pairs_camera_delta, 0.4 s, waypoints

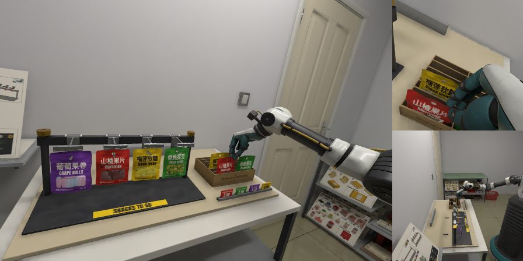R 152 104 720, -37 92 11, -45 -28 85, 0, tips 15 40 124, 24 52 125, 6 53 124, -10 40 63, -21 39 57. Base. Camera 1230, 14 -96 -24

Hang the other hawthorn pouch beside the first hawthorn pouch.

position x=+4 y=-39 z=-11 thumb thumb_x=+2 thumb_y=+16 thumb_z=-6 index index_x=-2 index_y=-9 index_z=-3 middle middle_x=+0 middle_y=-6 middle_z=-3 ring ring_x=+0 ring_y=+0 ring_z=-4 little little_x=+0 little_y=+0 little_z=-3 | base forward=+0 left=+0 turn_left=+0.0
